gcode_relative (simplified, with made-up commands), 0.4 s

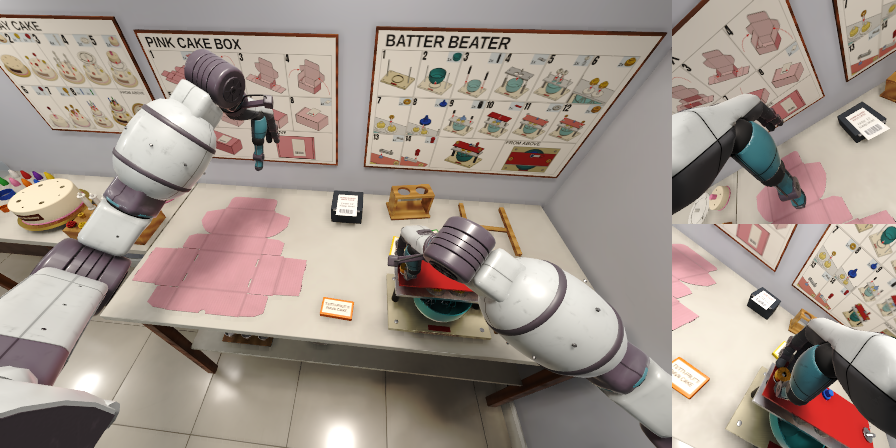R 499 -124 193, 0 0 -100, 100 9 0, 22, tips 20 35 153, 34 79 154, 9 77 154. L 743 286 348, 0 0 -100, -100 0 0, 119, tips 21 13 152, 30 -130 154, 6 -130 154. Base. Camera 106 9 748, 68 8 -73, 12 -99 0

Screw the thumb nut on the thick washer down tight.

T1 G91 G1 X-0.1 Y0.0 Z-0.8 A-0.5 B0.4 C39.2 S32.0
T1 M100 (thumb) 0.2 -5.3 0.3
T1 M100 (index) 0.2 4.5 0.1
T1 M100 (middle) -0.1 6.2 0.1
